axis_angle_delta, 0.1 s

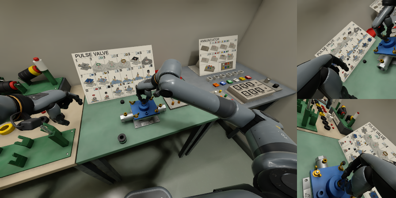R 518 -42 145, 5 2 -100, 64 77 5, 0, tips 17 36 123, 24 57 124, 6 45 63, -14 43 57. L 418 241 219, 19 -5 -98, -95 24 -20, 46, tips 17 -4 124, 27 -89 125, 6 -44 75, -13 -40 66. Base. Head -8 45. Camera 131 -11 535, 70 -10 -71, -14 -99 0

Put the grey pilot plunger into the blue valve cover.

right position: 0.0 0.0 -0.4; thumb: 0.3 0.9 -0.3; index: -0.1 -1.0 -0.4; middle: 0.0 0.0 0.0; ring: 0.0 0.0 0.0
left position: 0.0 0.0 0.0; gripper: 4.6; thumb: 0.0 0.0 0.0; index: 0.0 0.0 0.0; middle: 0.0 0.0 0.0; ring: 0.0 0.0 0.0
base: 0.0 0.0 0.0
head: -0.1 0.0
